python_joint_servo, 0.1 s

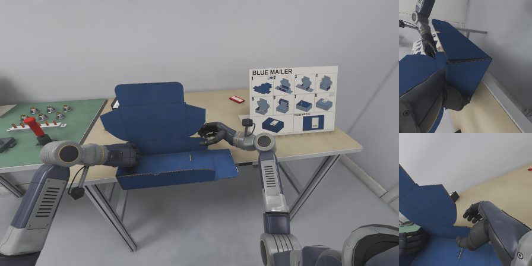R joints 24 30 -7 86 68 -68 16, 600 -158 940, 17 92 -34, 98 -14 11, 50, tips 15 14 124, 21 79 125, 4 79 125, -12 79 121, -27 81 109. L joints 33 49 -46 87 61 -76 -90, 599 125 885, 68 0 -73, 14 98 13, 6, tips 13 -37 123, 21 -60 123, 4 -57 126, -13 -55 121, -28 -57 110. Torso joints 487. Base. Camera 115 -23 1360, 76 -20 -62, -26 -97 0
right.servo_j([0.422, 0.524, -0.127, 1.498, 1.184, -1.184, 0.286])
right.gripper.move(0.050)
right.move_thumb(0.015, 0.014, 0.124)
right.move_index(0.021, 0.079, 0.125)
right.move_middle(0.004, 0.079, 0.125)
right.move_ring(-0.012, 0.079, 0.121)
right.move_little(-0.027, 0.081, 0.109)
left.servo_j([0.583, 0.855, -0.802, 1.527, 1.066, -1.332, -1.568])
left.gripper.move(0.006)
left.move_thumb(0.013, -0.037, 0.123)
left.move_index(0.021, -0.060, 0.123)
left.move_middle(0.004, -0.057, 0.126)
left.move_ring(-0.013, -0.055, 0.121)
left.move_little(-0.028, -0.057, 0.110)
torso.move(0.487)
base.move(0.000, 0.000, 0.000)

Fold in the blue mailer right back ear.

right.servo_j([0.448, 0.523, -0.185, 1.562, 0.977, -1.229, 0.296])
left.servo_j([0.590, 0.837, -0.806, 1.527, 1.060, -1.316, -1.588])
left.gripper.move(0.000)
left.move_thumb(0.014, -0.044, 0.121)
left.move_index(0.021, -0.061, 0.124)
left.move_middle(0.004, -0.052, 0.124)
left.move_ring(-0.013, -0.054, 0.121)
